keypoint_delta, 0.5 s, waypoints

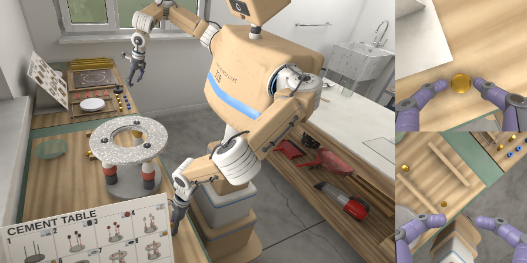R -274 530 1103, -20 98 7, 34 0 94, 37, tips 0 -27 130, 0 27 130. L -24 826 521, -17 99 -1, -4 0 100, 37, tips 0 26 146, 0 -28 147. Base. Camera 1634, 5 59 81, 100 -8 0

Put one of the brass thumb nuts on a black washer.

R499500500499501496502501504t500499500i500500500 L502502500498500489497499508t500492500i500501500 B500500500
